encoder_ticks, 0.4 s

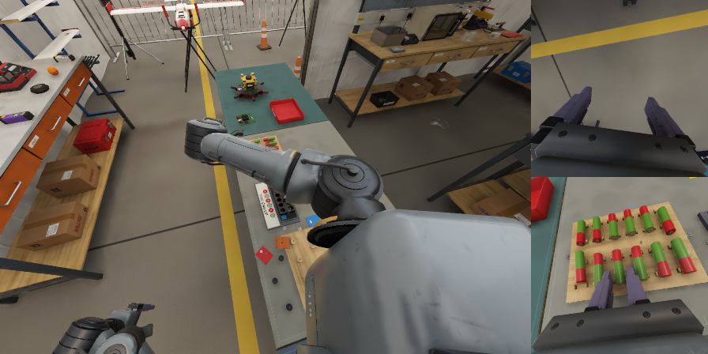R joints 86 21 129 61 31 55 147, 301 -703 28, -67 -25 -70, -34 94 -1, 26. L joints 28 -8 -29 79 22 -108 9, 534 30 21, 0 0 -100, 0 100 0, 94. Torso joints 444. Base. Head -85 55. Camera 166 -72 716, 5 -57 -82, -100 -8 0
3028,2291,3516,2744,2400,2677,3725,26,2362,1955,1719,2945,2295,820,2145,94,444,0,0,2048,1077,2677

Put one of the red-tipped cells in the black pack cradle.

3028,2292,3517,2742,2400,2678,3725,0,2361,1955,1718,2945,2296,820,2145,94,444,0,0,2048,1078,2676
